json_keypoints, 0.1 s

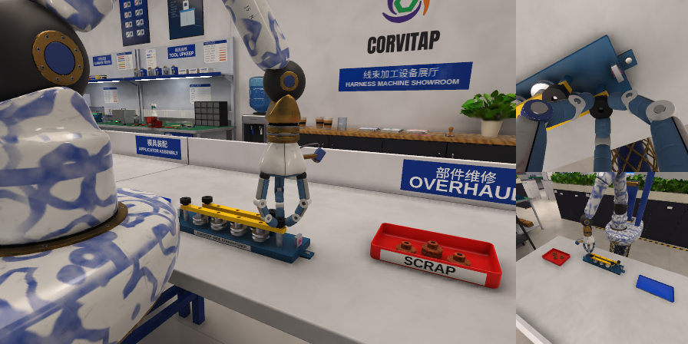R 405 -113 894, 0 0 -100, -84 -54 -1, 19, tips 0 -18 146, 14 7 145, -15 10 146. Base. Camera -94 -361 1111, 84 50 -22, 52 -86 0
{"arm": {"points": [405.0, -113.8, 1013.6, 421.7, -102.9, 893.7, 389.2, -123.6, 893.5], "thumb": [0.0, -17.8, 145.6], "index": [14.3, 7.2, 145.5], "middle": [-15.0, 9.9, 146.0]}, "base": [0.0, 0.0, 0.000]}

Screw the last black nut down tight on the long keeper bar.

{"arm": {"points": [403.9, -112.4, 1014.4, 416.4, -111.7, 894.4, 392.8, -112.7, 894.3], "thumb": [0.0, -4.3, 138.8], "index": [-6.5, 3.1, 134.6], "middle": [3.3, -2.9, 134.0]}, "base": [0.0, 0.1, 0.000]}
